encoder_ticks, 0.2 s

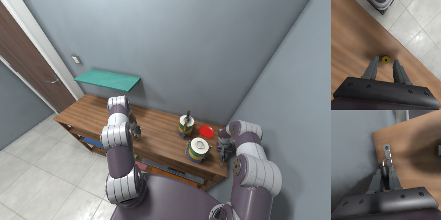R joints 3 56 29 69 -29 40 22, 463 -280 41, -19 -30 -93, -2 95 -30, 21. L joints 32 51 26 85 0 19 -2, 406 407 41, 0 0 -100, -50 87 0, 42. Torso joints 785. Base. Camera 21 26 863, 66 22 -72, 31 -95 0
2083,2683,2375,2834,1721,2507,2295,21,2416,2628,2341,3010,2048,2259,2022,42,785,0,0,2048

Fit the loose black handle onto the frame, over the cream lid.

2057,2598,2380,2899,1722,2480,2214,0,2417,2627,2341,3010,2049,2258,2021,42,785,0,0,2048
